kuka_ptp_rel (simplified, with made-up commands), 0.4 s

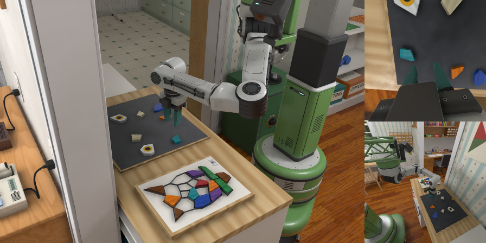R joints -53 74 98 121 -72 -91 -86, 665 -54 72, 0 0 -100, 30 -96 0, 41. Torso joints 447. Base. Camera 1259 919 818, -46 -70 -55, -84 54 3

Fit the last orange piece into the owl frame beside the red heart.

PTP_REL {A1 15.28, A2 0.78, A3 2.13, A4 -1.78, A5 0.33, A6 2.33, A7 19.95}
